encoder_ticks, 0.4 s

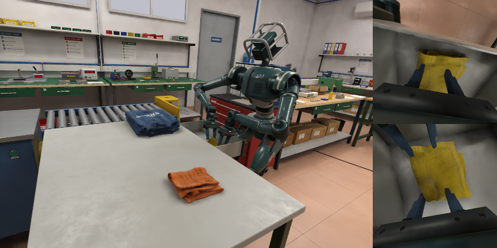R joints 58 48 -100 118 -136 44 -4, 351 -81 715, 20 44 -87, 98 -8 19, 49. L joints 46 28 -82 114 -142 85 173, 353 43 721, 20 -10 -97, 98 2 20, 49. Torso joints 346. Base. Camera 1205 970 1274, -49 -81 -33, -86 50 6
2707,2593,907,3396,501,2552,2000,49,2567,2371,1112,3344,432,3015,4017,49,346,0,0,2048

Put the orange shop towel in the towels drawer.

2756,2629,915,3441,590,2576,1960,49,2593,2371,1147,3379,493,3067,4017,49,346,0,0,2048
